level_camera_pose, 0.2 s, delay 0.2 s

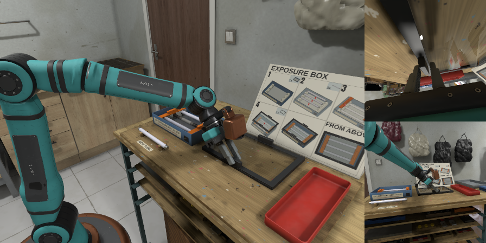R 144 456 596, 43 74 -52, 77 0 64, 22. Base. Camera 498, -3 46 89, 100 6 0
R536614399543574448577500564022 B500500500

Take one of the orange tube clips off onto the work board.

R535604401554574459561500579022
